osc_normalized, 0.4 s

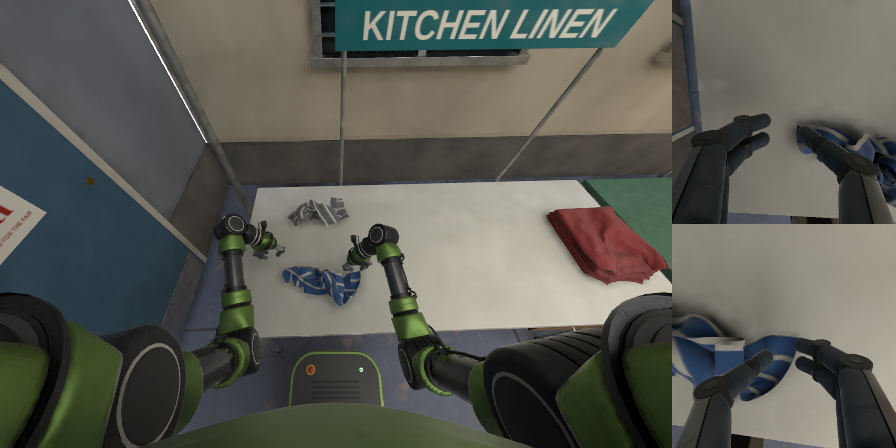R 475 -80 847, 7 2 -100, 33 -94 1, 23, tips 0 -20 145, 12 20 146, -12 20 147. L 513 254 887, 10 0 -99, 4 -100 0, 30, tips 0 24 146, 12 -23 146, -12 -23 146. Base. Head 0 55. Camera 106 1 1678, 57 0 -82, 0 -100 0

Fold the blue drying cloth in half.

[-0.051, 0.017, -0.101, -0.007, 0.034, 0.351, 0.62, 0.000, 0.000, 0.000, 0.000, 0.000, 0.000, 0.000, 0.000, 0.000, 0.000, 0.000, 0.000, 0.000, 0.000, 0.000, 0.53, 0.000, 0.000, 0.000, 0.000, 0.000, 0.000, 0.000, 0.000, 0.000, 0.000, 0.000, 0.000, 0.000, 0.000]
